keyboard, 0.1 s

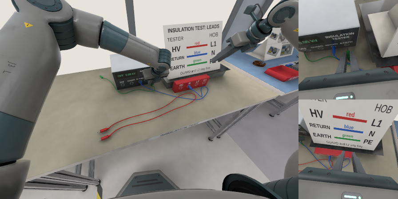R 371 249 534, -16 83 53, 95 0 30, 30. L 11 406 529, -16 84 52, 95 0 30, 13. Base. Camera 454, 0 73 68, 100 0 0

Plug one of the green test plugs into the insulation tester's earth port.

L> a2 w2 x13
